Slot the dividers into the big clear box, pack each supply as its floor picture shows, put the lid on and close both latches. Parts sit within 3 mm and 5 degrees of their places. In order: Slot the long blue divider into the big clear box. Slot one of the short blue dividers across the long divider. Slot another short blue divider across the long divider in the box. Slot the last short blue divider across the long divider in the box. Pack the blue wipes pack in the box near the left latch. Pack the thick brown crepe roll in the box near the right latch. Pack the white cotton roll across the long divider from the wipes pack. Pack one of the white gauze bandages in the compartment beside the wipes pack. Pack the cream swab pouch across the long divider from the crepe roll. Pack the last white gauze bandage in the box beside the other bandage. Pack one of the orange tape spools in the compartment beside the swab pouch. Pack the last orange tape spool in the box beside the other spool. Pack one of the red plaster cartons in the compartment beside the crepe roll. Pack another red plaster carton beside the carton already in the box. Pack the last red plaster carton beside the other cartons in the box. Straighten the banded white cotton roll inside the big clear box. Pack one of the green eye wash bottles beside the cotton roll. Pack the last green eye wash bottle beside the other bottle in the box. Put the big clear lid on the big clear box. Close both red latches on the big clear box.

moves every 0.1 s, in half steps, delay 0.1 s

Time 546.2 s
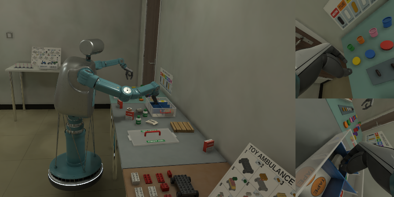C518 R528666733536593508479500598000t515540623i516554625m507544568e466625659 L456650898500600500409500459012t515472624i515434626m506457574e376610847

R494500498
R499506497
hold
hold
hold
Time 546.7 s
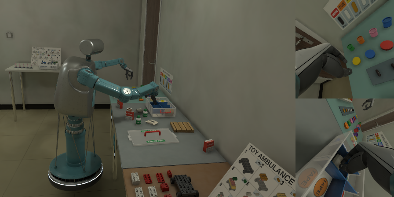C518 R527666732536593508479500598000t515540623i516554625m507544568e466626658 L456650898500600500409500459012t515472624i515434626m506457574e376610847

R501500498
hold
R501498498
R500486500
R500468500e506480494
R500448500
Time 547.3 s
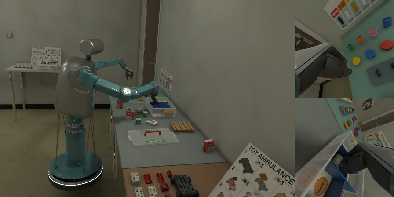C518 R527664732536593508479500598000t515540623i516554625m507544568e466624657 L456650898500600500409500459012t515472624i515434626m506457574e376610847

R500434500
R500440500
R502456501
R500478500
hold
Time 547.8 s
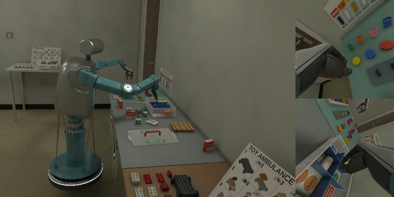C518 R527650732536593508479500598000t515540623i516554625m507544568e468618657 L456650898500600500409500459012t515472624i515434626m506457574e376610847

R500500500
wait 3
R498502499
R486514497
R476528496500498500500
R482542496
